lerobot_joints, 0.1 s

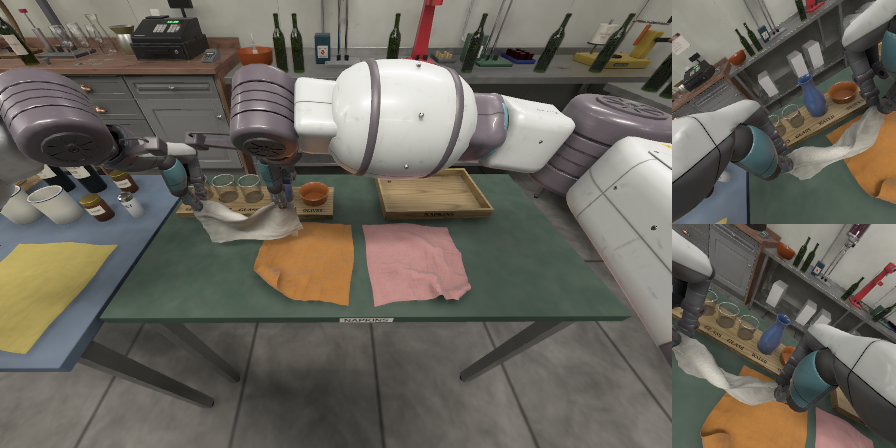R joints 119 21 -84 117 53 -96 92, 652 119 994, 0 4 -100, 100 0 0, 0, tips 21 39 153, 26 56 152, 9 56 79. L joints 107 75 -70 130 62 -74 57, 638 304 992, 0 -4 -100, -100 0 0, 0, tips 23 -47 154, 26 -65 155, 9 -56 79. Torso joints 382. Base. Head 0 46. Camera 233 0 1333, 70 0 -72, 0 -100 0
{"right_j1.pos": 118.7, "right_j2.pos": 21.5, "right_j3.pos": -83.6, "right_j4.pos": 116.9, "right_j5.pos": 53.0, "right_j6.pos": -95.8, "right_j7.pos": 91.9, "right_grip.pos": 0, "right_thumb_x.pos": 21.3, "right_thumb_y.pos": 38.9, "right_thumb_z.pos": 152.7, "right_index_x.pos": 26.4, "right_index_y.pos": 56.1, "right_index_z.pos": 152.4, "right_middle_x.pos": 8.9, "right_middle_y.pos": 56.2, "right_middle_z.pos": 78.9, "left_j1.pos": 106.9, "left_j2.pos": 75.4, "left_j3.pos": -70.0, "left_j4.pos": 129.6, "left_j5.pos": 62.1, "left_j6.pos": -73.6, "left_j7.pos": 57.2, "left_grip.pos": 0, "left_thumb_x.pos": 22.6, "left_thumb_y.pos": -46.6, "left_thumb_z.pos": 153.5, "left_index_x.pos": 25.9, "left_index_y.pos": -65.1, "left_index_z.pos": 155.3, "left_middle_x.pos": 8.8, "left_middle_y.pos": -56.3, "left_middle_z.pos": 78.8, "t1.pos": 382.3, "forward.pos": 0.0, "left.pos": 0.0, "turn_left.pos": 0.0, "pan.pos": 0.0, "tilt.pos": 45.9}

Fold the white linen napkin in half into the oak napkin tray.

{"right_j1.pos": 118.2, "right_j2.pos": 28.6, "right_j3.pos": -83.0, "right_j4.pos": 119.4, "right_j5.pos": 53.4, "right_j6.pos": -93.0, "right_j7.pos": 87.8, "right_grip.pos": 0, "right_thumb_x.pos": 22.1, "right_thumb_y.pos": 49.0, "right_thumb_z.pos": 150.0, "right_index_x.pos": 27.5, "right_index_y.pos": 49.1, "right_index_z.pos": 149.1, "right_middle_x.pos": 8.9, "right_middle_y.pos": 56.3, "right_middle_z.pos": 78.9, "left_j1.pos": 107.8, "left_j2.pos": 67.8, "left_j3.pos": -70.6, "left_j4.pos": 129.3, "left_j5.pos": 59.2, "left_j6.pos": -78.5, "left_j7.pos": 62.5, "left_grip.pos": 0, "left_thumb_x.pos": 23.1, "left_thumb_y.pos": -60.2, "left_thumb_z.pos": 149.4, "left_index_x.pos": 27.9, "left_index_y.pos": -50.1, "left_index_z.pos": 150.1, "left_middle_x.pos": 8.8, "left_middle_y.pos": -56.4, "left_middle_z.pos": 78.9, "t1.pos": 382.7, "forward.pos": 0.1, "left.pos": 0.0, "turn_left.pos": 0.0, "pan.pos": 0.0, "tilt.pos": 45.9}
